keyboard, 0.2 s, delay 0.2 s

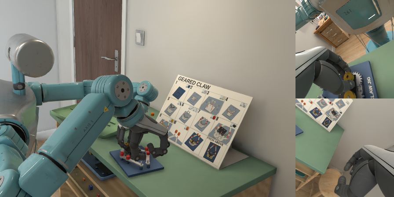R 21 367 654, 0 100 0, 90 0 44, 8, tips 18 30 107, 18 63 108, 6 43 74. L -60 516 1044, 0 100 -1, 59 1 80, 16, tips 16 -30 124, 23 -63 125, 7 -61 125. Base. Camera 574, 1 30 95, 100 -5 0

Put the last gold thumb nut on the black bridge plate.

L> z12 thumb 0 3 0 index 1 -3 0 middle 0 -5 0
